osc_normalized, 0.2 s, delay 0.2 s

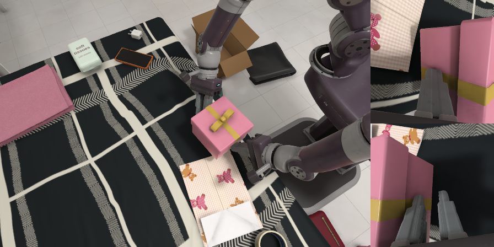R 435 -298 642, 37 51 -78, 35 -85 -39, 20. L 406 -137 642, 27 -66 -70, -7 -74 67, 0. Camera 664 13 1330, -20 -40 -90, -88 48 -1

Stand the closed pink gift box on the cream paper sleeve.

[0.149, 0.225, -0.004, -0.011, 0.007, 0.059, 0.53, 0.117, 0.220, 0.000, -0.015, -0.002, 0.048, 1.00]
